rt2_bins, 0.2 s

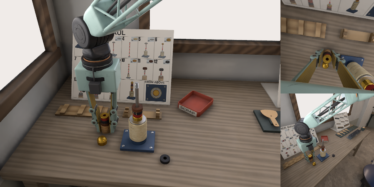R 700 811 27, 0 0 -100, -1 -100 0, 34. Camera 113 623 562, 83 9 -56, 10 -100 -2

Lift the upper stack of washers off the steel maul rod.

0 128 128 128 128 128 128 182
